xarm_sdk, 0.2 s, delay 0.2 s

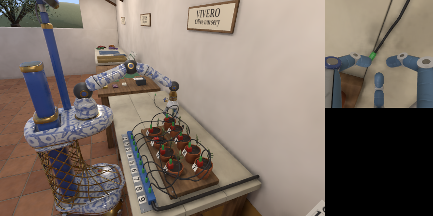R 638 -144 33, -1 -1 -100, 96 -29 -1, 30, tips 0 -23 133, 20 12 133, -20 12 132. Base. Camera 43 -1114 680, 42 79 -45, 89 -45 3
arm.set_servo_cartesian([638.3, -144.3, 33.5, -179.3, 0.6, 73.1])
arm.set_gripper_position(182)
arm.move_thumb(0.0, -23.5, 132.5)
arm.move_index(20.0, 11.9, 132.8)
arm.move_middle(-19.6, 11.8, 132.3)
base.move(0.0, 0.0, 0.0)

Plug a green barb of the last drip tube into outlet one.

arm.set_servo_cartesian([633.4, -138.8, 1.4, -179.3, 0.6, 70.3])
arm.move_thumb(0.0, -23.6, 132.7)
arm.move_index(19.7, 11.9, 132.6)
arm.move_middle(-19.4, 11.8, 132.3)
